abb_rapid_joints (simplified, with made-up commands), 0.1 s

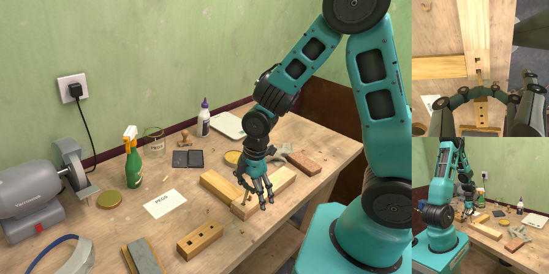R joints -2 23 140 0 18 -163, 329 10 915, 0 0 -100, -97 26 0, 0, tips 0 -6 105, 19 70 119, 0 3 106, -19 71 119. Camera 148 597 1466, 41 -73 -54, -85 -52 7
MoveAbsJ [-1.8,22.9,139.8,0.0,17.6,-163.0], v10, fine, tool0;
g_MoveTo 0.0;
Set_thumb [0.0,-6.2,104.8];
Set_index [19.3,70.0,119.2];
Set_middle [0.0,3.2,106.2];
Set_ring [-19.3,70.7,118.7];

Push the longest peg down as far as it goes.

MoveAbsJ [-1.8,26.0,140.3,0.0,14.1,-163.0], v150, fine, tool0;
Set_thumb [0.0,10.1,93.0];
Set_index [19.3,66.4,121.3];
Set_middle [0.0,-23.1,83.3];
Set_ring [-19.3,67.4,120.6];
